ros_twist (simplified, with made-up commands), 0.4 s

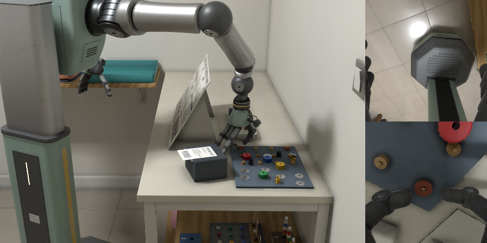R 264 -600 26, 0 0 -100, -89 45 0, 30, tips 0 -24 129, 23 102 129, 0 23 131, -23 103 129. L 454 171 75, 0 0 -100, 0 -100 0, 126, tips 0 76 145, 23 -74 147, 0 -74 147, -23 -74 147. Base. Camera -1171 -1075 721, 83 41 -37, 44 -90 -1

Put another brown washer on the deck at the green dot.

right_twist: {linear: {x: 0.002, y: 0.001, z: -0.015}, angular: {x: 0.00, y: 0.00, z: 0.00}}
right_gripper: {position: 0.030}
right_thumb: {thumb_x: 0.000, thumb_y: 0.000, thumb_z: 0.000}
right_index: {index_x: 0.000, index_y: 0.000, index_z: 0.000}
right_middle: {middle_x: 0.000, middle_y: 0.000, middle_z: 0.000}
right_ring: {ring_x: 0.000, ring_y: 0.000, ring_z: 0.000}
left_twist: {linear: {x: 0.000, y: 0.000, z: 0.000}, angular: {x: 0.00, y: 0.00, z: 0.00}}
left_gripper: {position: 0.126}
left_thumb: {thumb_x: 0.000, thumb_y: 0.000, thumb_z: 0.000}
left_index: {index_x: 0.000, index_y: 0.000, index_z: 0.000}
left_middle: {middle_x: 0.000, middle_y: 0.000, middle_z: 0.000}
left_ring: {ring_x: 0.000, ring_y: 0.000, ring_z: 0.000}
cmd_vel: {linear: {x: 0.000, y: 0.000}, angular: {z: 0.000}}
